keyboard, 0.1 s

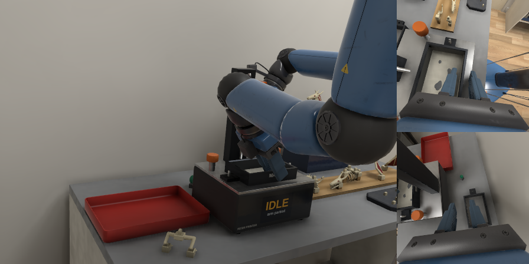R 161 241 1102, -50 82 -28, -48 0 88, 32. L 196 288 836, 50 82 28, 48 0 -87, 30. Base. Camera 420, 2 24 97, 100 -7 0

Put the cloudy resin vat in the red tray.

L> x27
